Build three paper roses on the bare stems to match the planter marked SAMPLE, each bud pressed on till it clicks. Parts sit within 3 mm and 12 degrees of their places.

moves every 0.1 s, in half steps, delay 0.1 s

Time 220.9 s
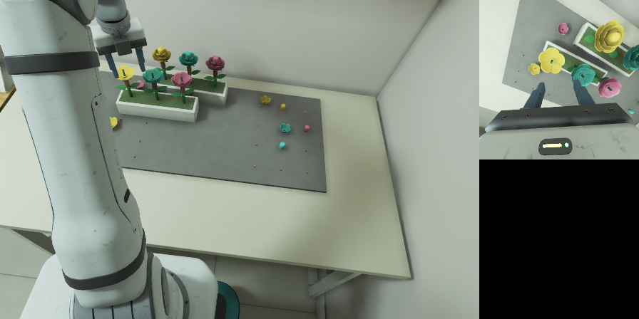C557 R436640402500600500591499542057e455536322

R416556455500522502500
R440582467498520502500
R465600480498516500500
R487604492500510500500
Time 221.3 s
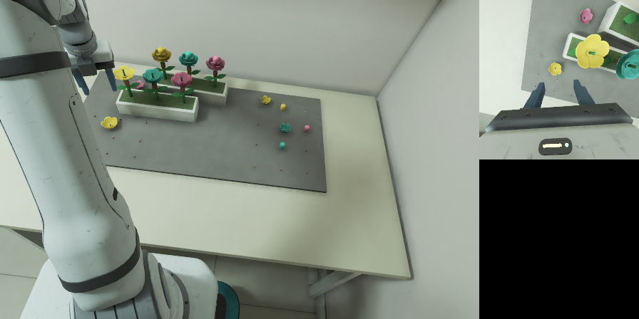C557 R420650392500600500596500527057e447538321

R496594497
R500570500
R500546500
R500522500
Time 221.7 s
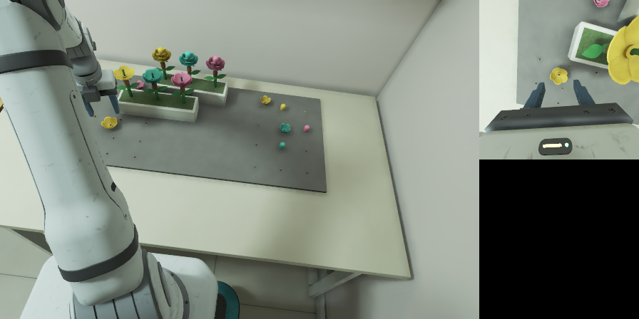C557 R418669391500600500597500523057e443545329

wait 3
R500500500
hold
hold
R500512502
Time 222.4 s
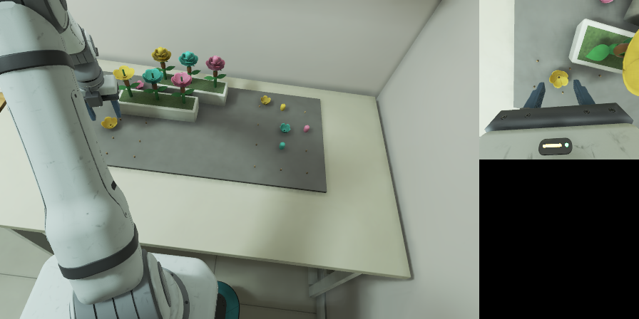C557 R418672391500600500597500523057e443547331

R498526502
R498532500
R498528500500500500497
R500520498500500500496
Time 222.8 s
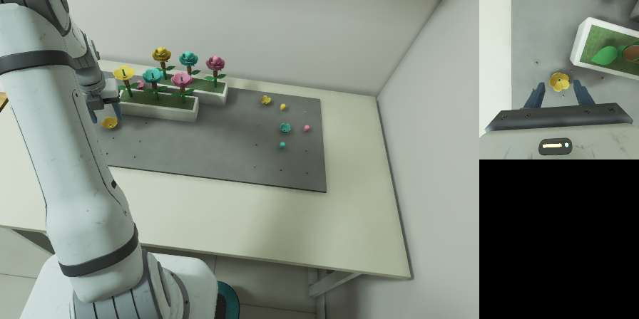C557 R418676391500600500597500523057e442549333

R500514500
R500508500
hold
hold
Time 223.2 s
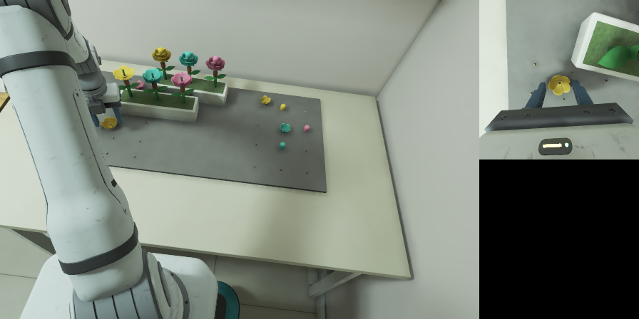C557 R418679391500600500597500523053e441551334

R500500500500500500497
hold
R500500500500500500497
hold
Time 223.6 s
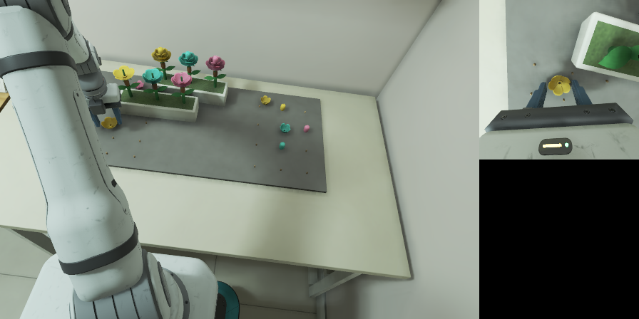C557 R418680391500600500597500523050e441551334

R500498500500500500497
hold
R500498500500500500497
hold
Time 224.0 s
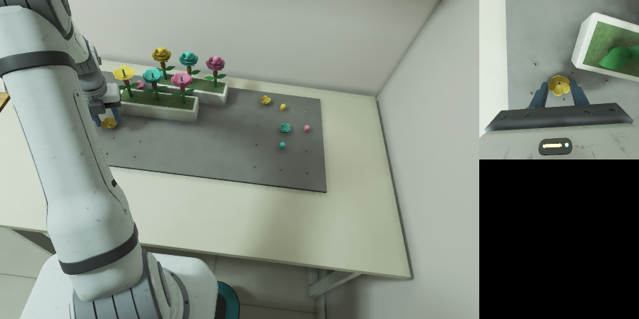C557 R418679391500600500597500523044e441551334

R500500500
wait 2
R500478500
R500454500
R500422500
R502404498
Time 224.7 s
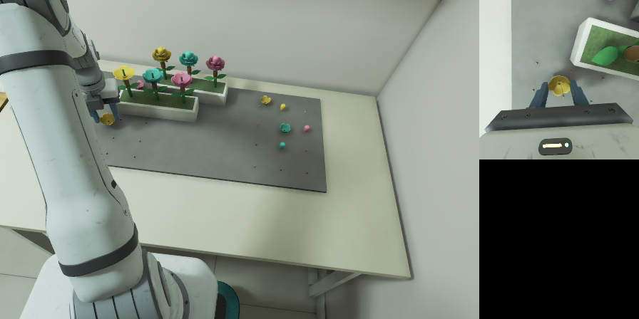C557 R418674391500600500597500523043e442549332

R504390503500494500500
R505386507500486500500
R511388518500478500500
R521396532498476500500
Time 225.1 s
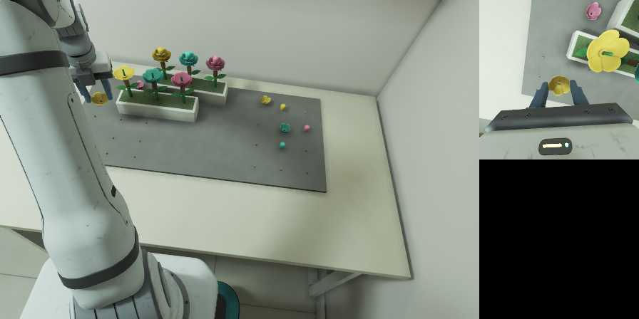C557 R418652392500600500596500529043e446539323

R537412550498476500500
R548432566500478500500
R551466573500480500500
R548498568500482500500
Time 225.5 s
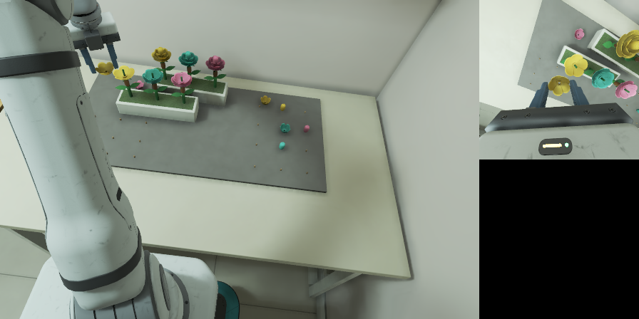C557 R426635403500600500590500544043e451537321

R531522547500488500500
R515528523
R503518505
R500508500
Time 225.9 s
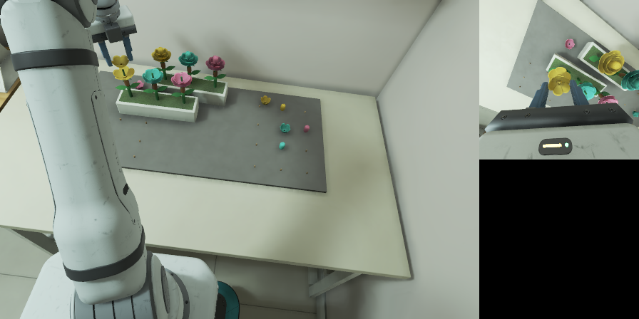C557 R432639411499600500586501551043e453542329

hold
hold
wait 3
R500502498
R500506498
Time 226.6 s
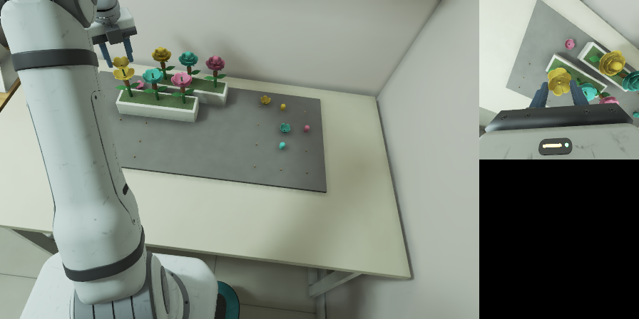C557 R432640411500600500586500550043e453542329

R500508500
R500510500
R500512500
R500512498
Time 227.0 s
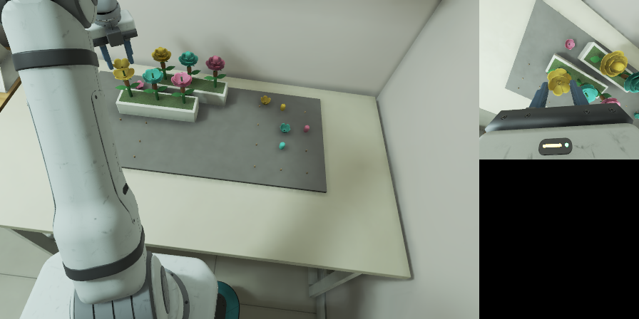C557 R432641411500600500586500550043e453543329

R500512500
R500512500
R500512500
R500512500
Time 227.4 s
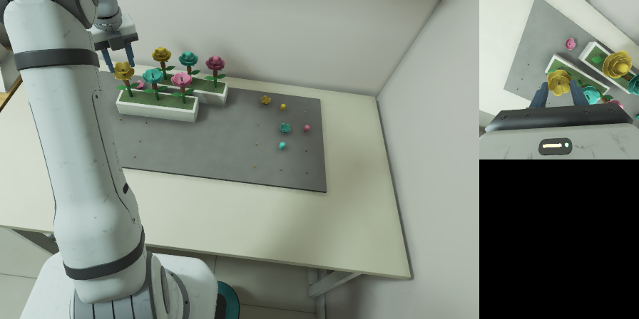C557 R432644411500600500586500550043e452543330

R500512500
R500510500
R500506500
R500504500500500500510
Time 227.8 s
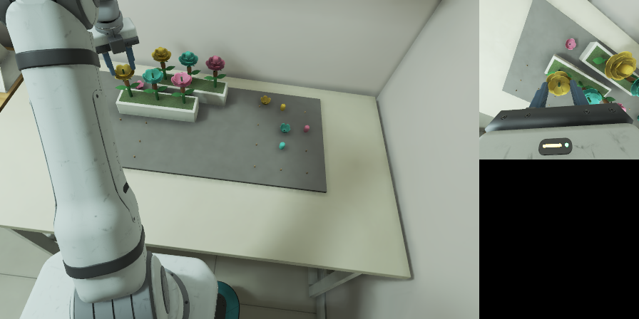C557 R432646411500600500586500550043e452544331

hold
hold
hold
hold
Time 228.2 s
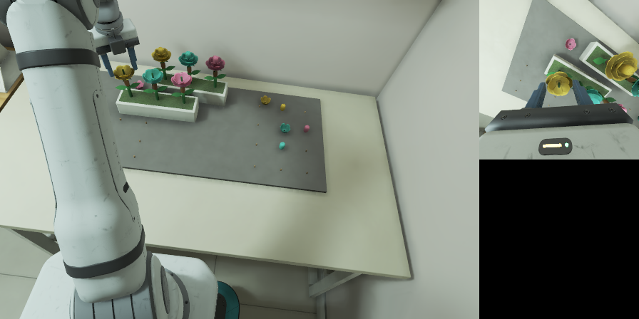C557 R432647411500600500586500550053e452544331

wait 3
R499476508498496498497
R499458522496490497500
R499458557495482495500
R501484585491474495497
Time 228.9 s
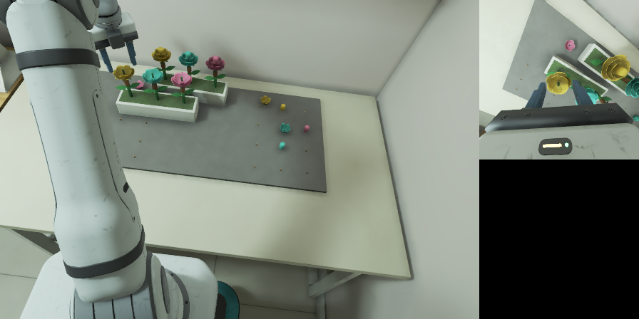C557 R431642413501600499585500553050e452545332

R500526593489468492500
R500566577489468490500
R501594547491470491500
R501608522495476493500
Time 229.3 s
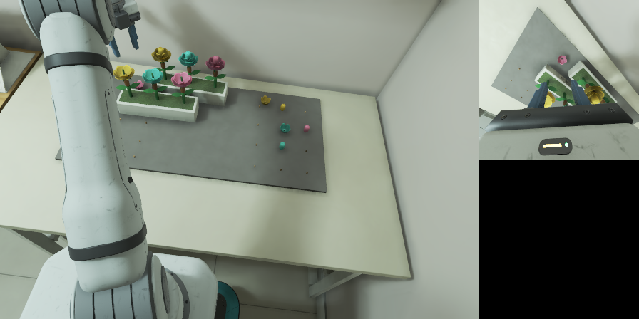C557 R431646429506600493573500569047e449562346

R501606508497486495500
R502594502500494498497
R500570500502498500497
R500546498502500500497
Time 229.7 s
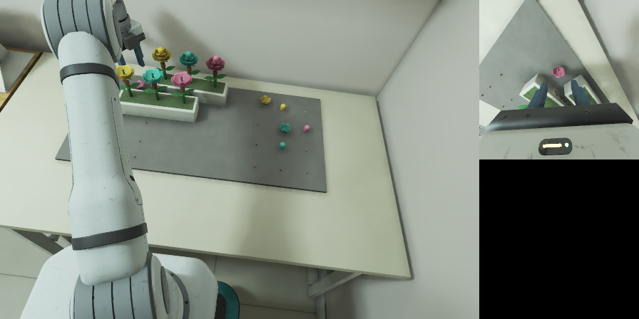C557 R431666433511599490564500577047e447575353

R500520498
R500508500500500500500
hold
hold
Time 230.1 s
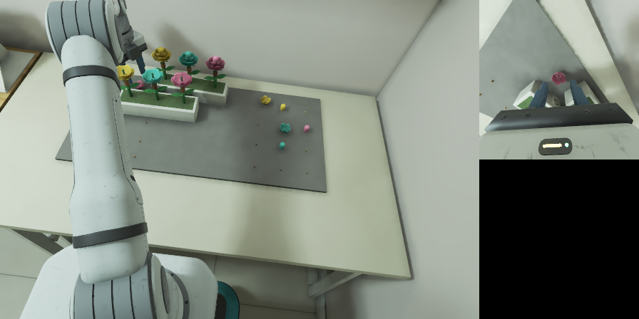C557 R432672432511599491564500577044e446577354

R500500498
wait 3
R500516498
R500532498500502500497
R498538498
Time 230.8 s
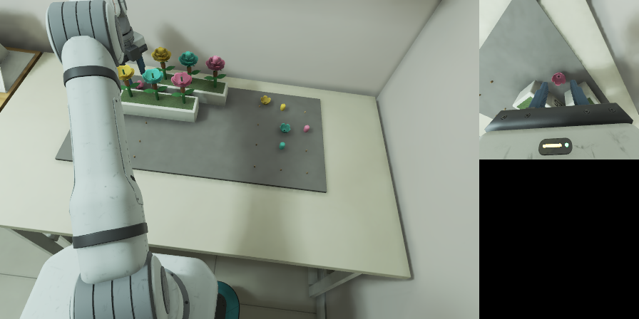C557 R432674432511599491564500577044e446578354

R498526500
R500512498
hold
R500500500
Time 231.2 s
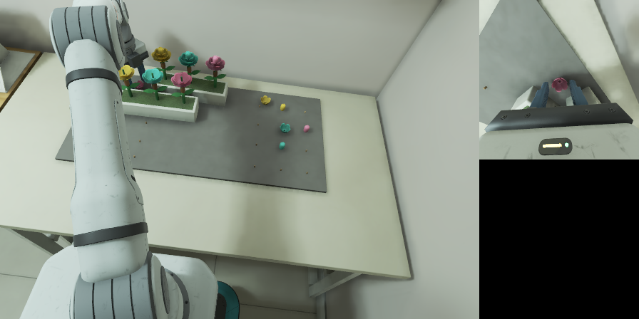C557 R432679432511599491565500576041e446581356

R500500500500500500497
hold
R500498500500500500497
hold
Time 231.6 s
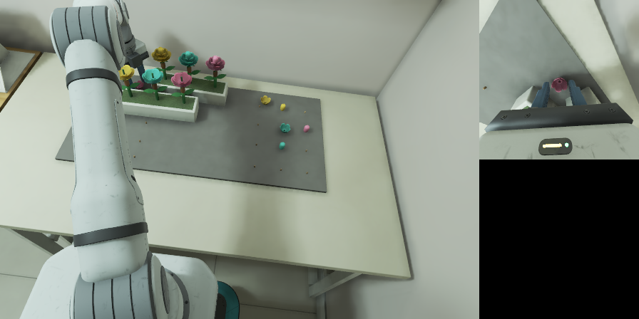C557 R432679432511599491565500576035e446581356

R500498500500500500497
R500500500
R500500500500500500497
hold
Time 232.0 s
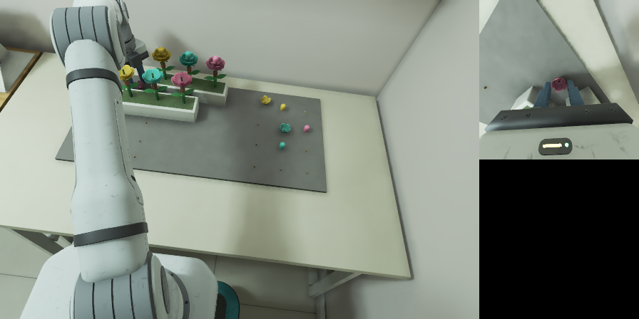C557 R432679432511599491565500576031e446581356

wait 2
R500480500
R500456500
R500424500
R500406498
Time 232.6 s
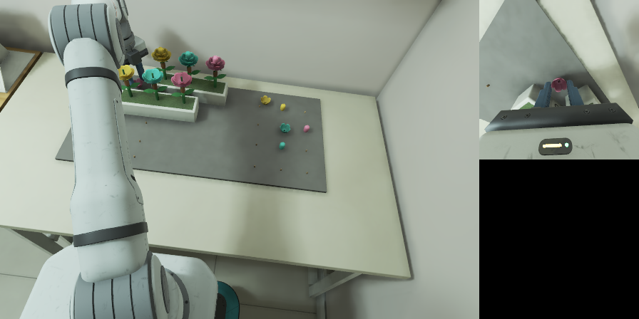C557 R431675432511599491565500576031e446579355

R500394500500502500500
R502392498500506500500
R513400492500518500500
R525414484498530500500
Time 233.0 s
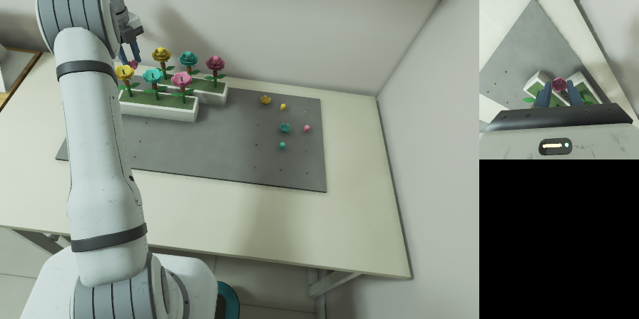C557 R431655432510599491566500575031e447570351

R540434474498538500500
R549450469498540500500
R556464466500540500500
R556470464500538500500
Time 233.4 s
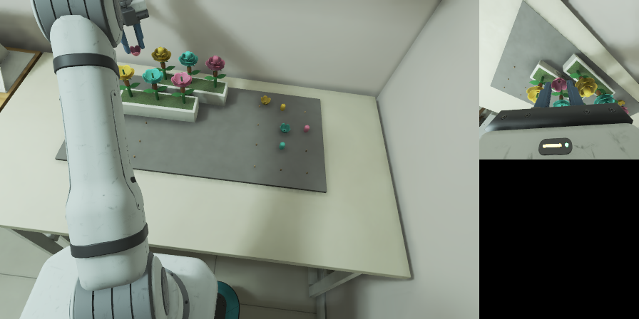C557 R438641428508599488582500557031e452560346

R556478464500538500500
R558480464500538500500
R558484464500538500500
R560486465498538500500
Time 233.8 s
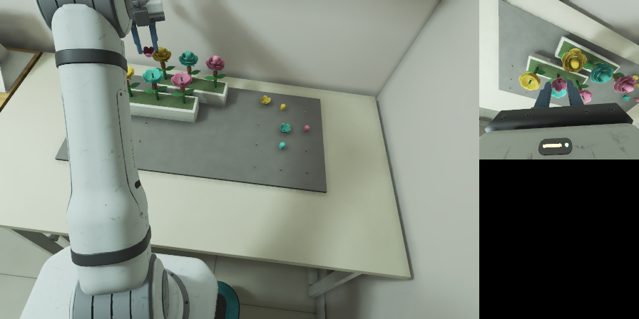C557 R450636421505599487594500534031e459551340

R562490463498538500500
R565496461500538500500
R565502459500536500500
R561510461500532500500
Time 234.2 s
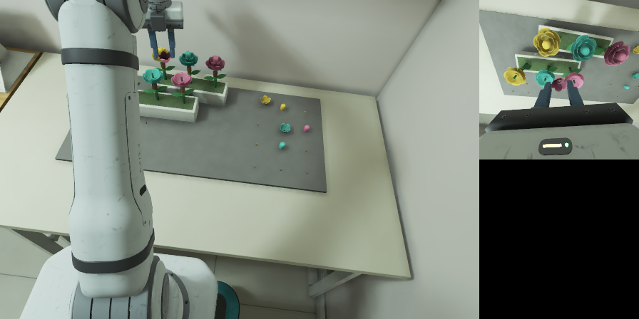C557 R462634413501599486600500507031e466545334

R542522474498522500500
R520526487500512500500
R505520497
hold
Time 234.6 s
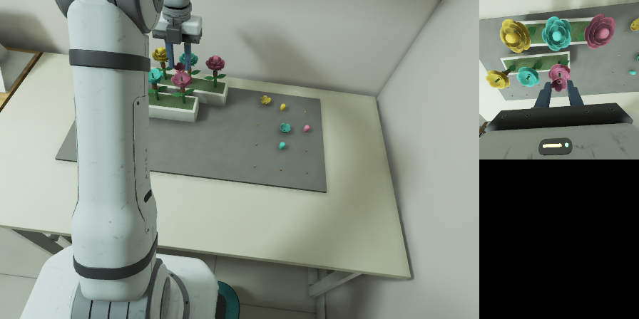C557 R471638408498599486600501491031e470542331

hold
hold
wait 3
R500502500
R500506500
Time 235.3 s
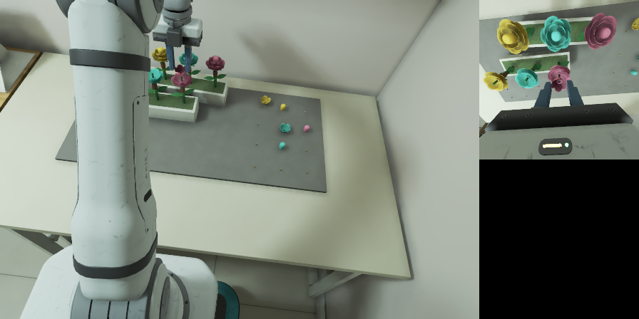C557 R471639408498599486600500490031e470542331

R500510500
R500510500
R500510498
R500512498
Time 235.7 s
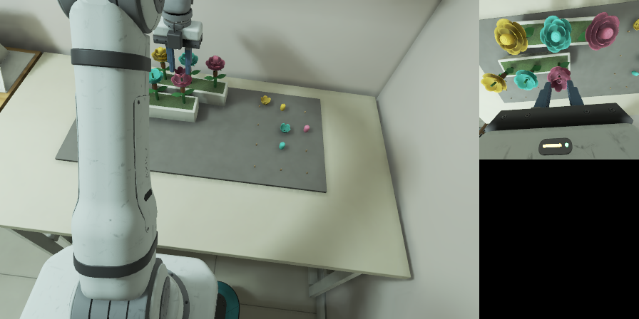C557 R471641408498599486600500491031e470543331

R500512500
R500512500
R500510500
R500510500
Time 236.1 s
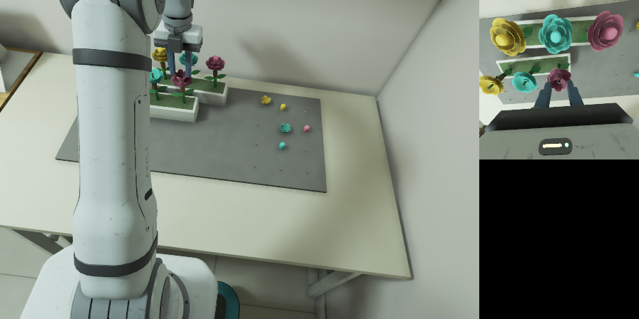C557 R471643408498599486600500490031e470543332

R500508500
R500504500500500500510
hold
hold
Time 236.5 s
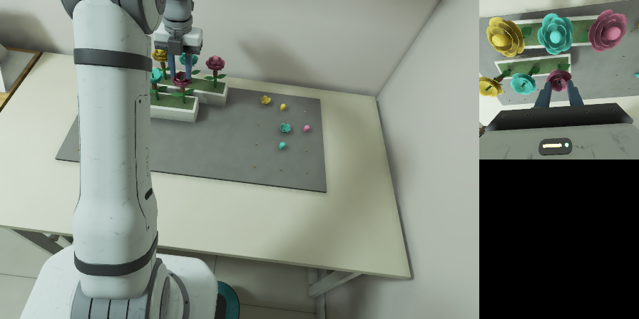C557 R471645408498599486600500491032e470544333

R500500500
hold
hold
R506476499500500500504
R517454497
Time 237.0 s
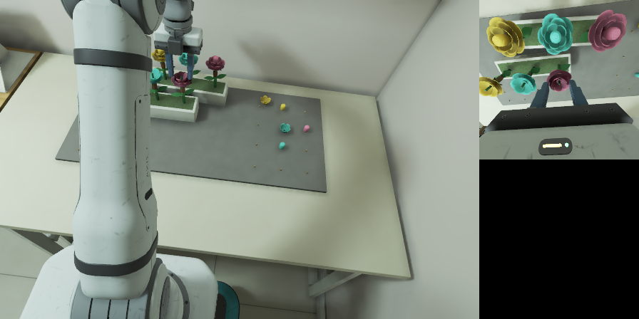C557 R471644408498599486600500491045e470544333

R548450491502496498500
R581470486504494499500
R603496486504494501500
R608514484504494501500
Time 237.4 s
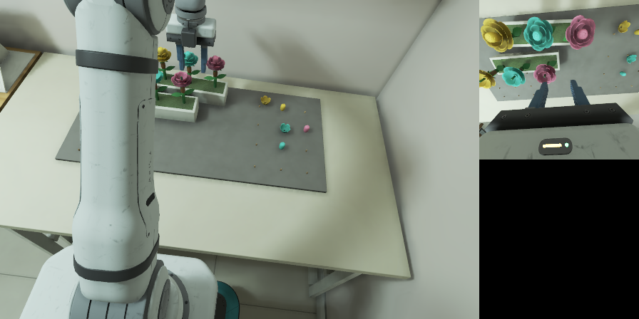C557 R483637406499599488600500493045e474541329

R606528484504494499500
R604534484504492499500
R604538484506492499500
R602542483506492499500
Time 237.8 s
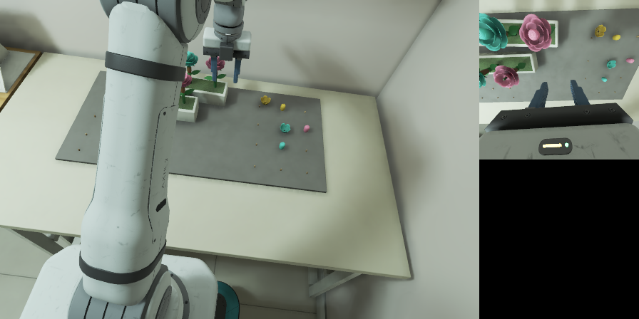C557 R504642403499600491600501498045e483541328

R599544485506492499500
R599546487506492499500
R599550487506492499500
R596554484504492499500
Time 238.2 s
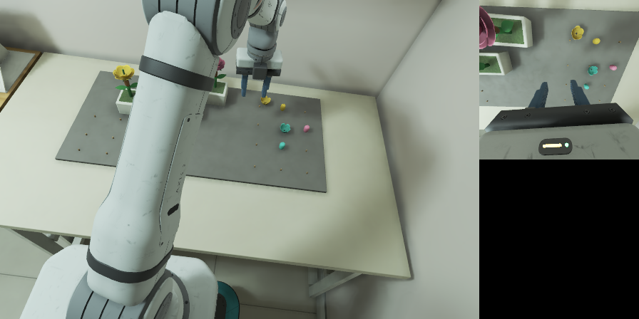C557 R524651400500600495600501504045e493544328

R594556484504494499500
R589560485504494501500
R579560488504494501500
R564558490504496499500
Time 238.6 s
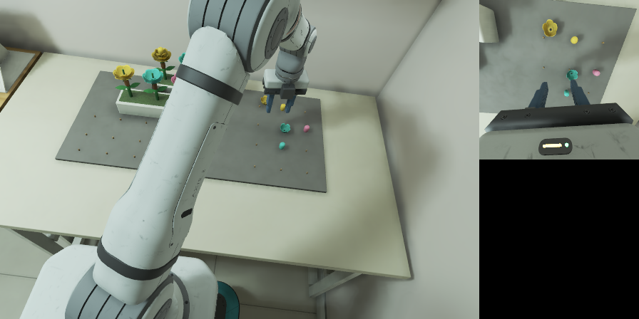C557 R542663397499600498600501508045e504550330

R539548494504498499500
R517536497
R504518501
R500506500
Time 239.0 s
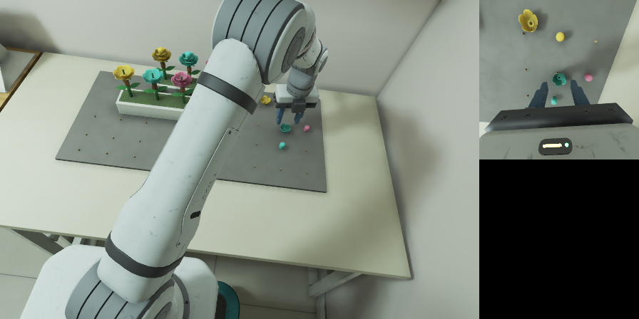C557 R549672396499600500600501510045e511556333

hold
hold
hold
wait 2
R500518500
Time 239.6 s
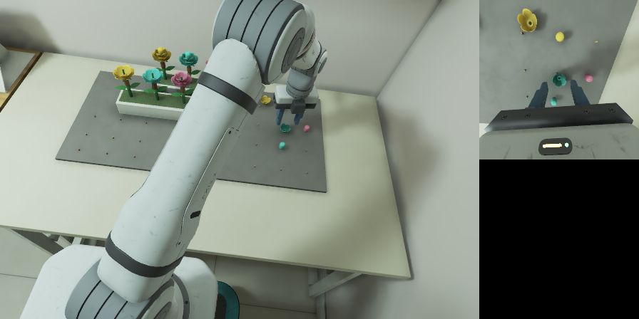C557 R549672396500600500600500510045e511557333

R500534498500500500497
R498538498
R500526498
R500512498
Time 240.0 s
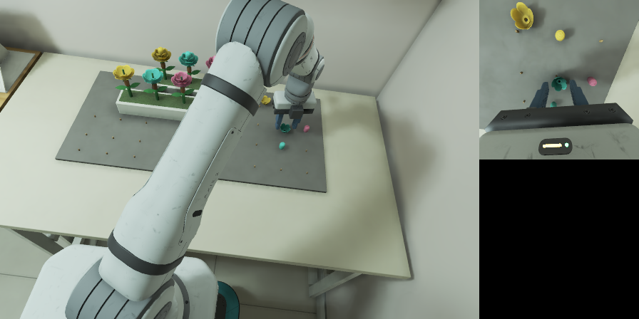C557 R549678396500600500600500510042e512559334

hold
hold
R498500500500500500497
hold
hold
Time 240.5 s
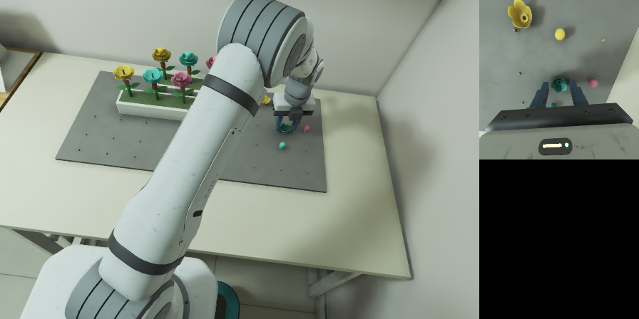C557 R549679395500600500600500510042e512560335

R500500500500500500497
hold
R500500500500500500497
hold
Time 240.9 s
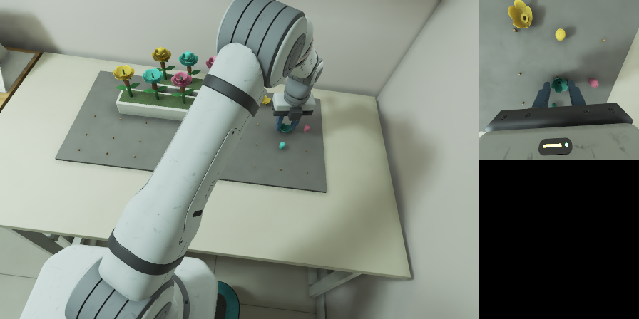C557 R549679395500600500600500510036e512560335

R500498500500500500497
hold
hold
hold
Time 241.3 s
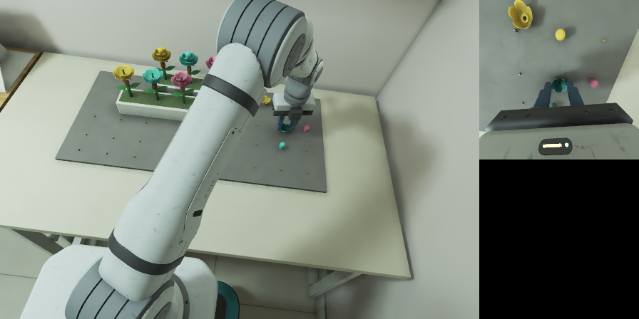C557 R549679395500600500600500510031e512560335

hold
R496480499
R490456500
R465434505500502500500
R440428509500504500500
R419428512500506500500
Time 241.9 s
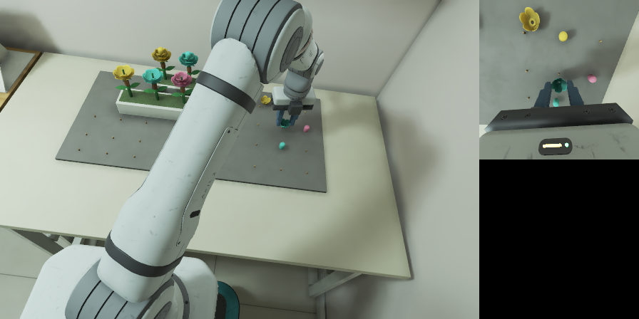C557 R547672396500600500600500510031e509556333

R411430513500506500500
R407434512500506500500
R403438513500506500500
R401442513500506502500
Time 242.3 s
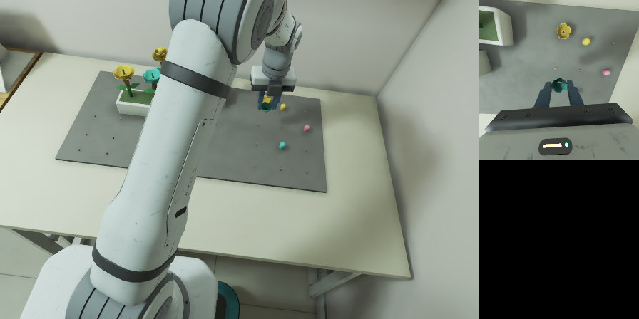C557 R530658398500600500600500505031e498546329

R401444515500506502500
R401446515500506502500
R399448515498506500500
R397450512500506500500
